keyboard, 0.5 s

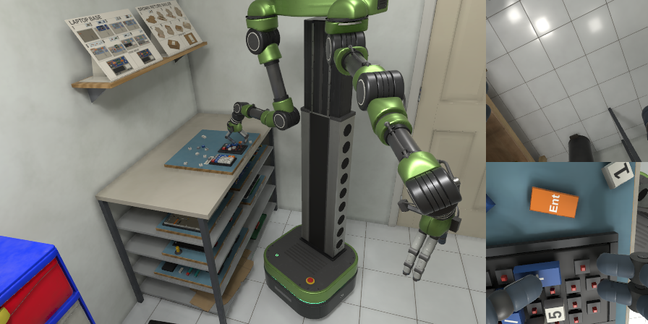R -110 863 1740, 10 99 -3, 93 -11 -35, 40, tips 0 -27 125, 12 30 130, -12 30 131. L 383 613 558, 0 100 1, 78 -1 63, 126, tips 0 75 145, 12 -74 147, -12 -74 147. Base. Camera 906, -5 49 87, 100 10 0

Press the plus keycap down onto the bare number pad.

R> a9 r25 w14 q6 j1 x6 thumb 0 8 -1 index 0 -7 0 middle 0 -6 -1 L> a1 r1 w1
